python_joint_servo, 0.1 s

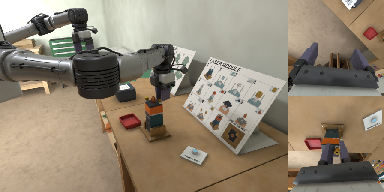R joints 82 81 -85 92 89 -88 -151, 454 -564 180, 0 0 -100, -30 -95 0, 23. L joints 103 6 -85 94 104 -95 89, 441 -80 330, 0 0 -100, 0 -100 0, 94. Torso joints 360. Base. Camera -128 -963 495, 69 60 -40, 63 -77 -6
right.servo_j([1.439, 1.411, -1.486, 1.614, 1.548, -1.528, -2.635])
right.gripper.move(0.023)
left.servo_j([1.802, 0.105, -1.487, 1.637, 1.808, -1.661, 1.553])
left.gripper.move(0.094)
torso.move(0.360)
base.move(0.000, 0.000, 0.000)

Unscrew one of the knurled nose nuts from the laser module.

right.servo_j([1.417, 1.422, -1.463, 1.609, 1.548, -1.528, -2.174])
right.gripper.move(0.032)
